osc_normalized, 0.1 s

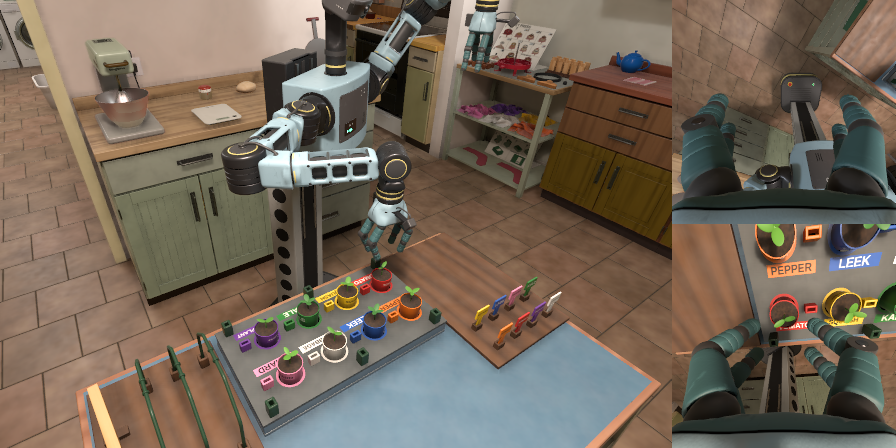R 381 -379 159, 0 0 -100, -57 -82 0, 48, tips 19 -32 131, 19 32 131, -19 32 131, -19 -32 131. L 415 186 464, 0 0 -100, 0 -100 0, 112, tips 19 66 131, 19 -66 131, -19 -66 131, -19 66 131. Base. Camera 630 -1118 753, -38 73 -57, 89 46 1

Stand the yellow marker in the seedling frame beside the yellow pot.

[-0.007, -0.002, 0.002, 0.000, 0.000, 0.000, 0.13, 0.000, 0.000, 0.000, 0.000, 0.000, 0.000, 0.000, 0.000, 0.000, 0.000, 0.000, 0.000, -0.009, -0.003, 0.003, 0.000, 0.000, 0.000, -1.00, 0.000, 0.000, 0.000, 0.000, 0.000, 0.000, 0.000, 0.000, 0.000, 0.000, 0.000, 0.000, 0.041, 0.002, 0.014]
